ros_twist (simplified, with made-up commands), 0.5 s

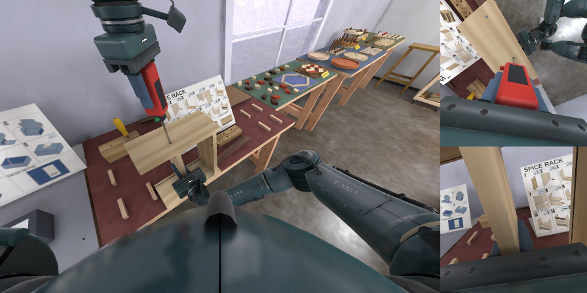R 430 168 925, 77 64 1, 64 -77 0, 16. L 410 153 1228, 0 0 -100, -99 11 0, 42. Base. Head 0 49. Camera 106 -1 1403, 66 0 -75, 0 -100 0

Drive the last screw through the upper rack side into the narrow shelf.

right_twist: {linear: {x: 0.000, y: 0.000, z: 0.000}, angular: {x: 0.00, y: 0.00, z: 0.00}}
right_gripper: {position: 0.000}
left_twist: {linear: {x: 0.001, y: 0.001, z: -0.004}, angular: {x: 0.00, y: 0.00, z: 0.00}}
left_gripper: {position: 0.032}
cmd_vel: {linear: {x: 0.000, y: 0.000}, angular: {z: 0.000}}
head: {pan: 0.00, tilt: 0.00}
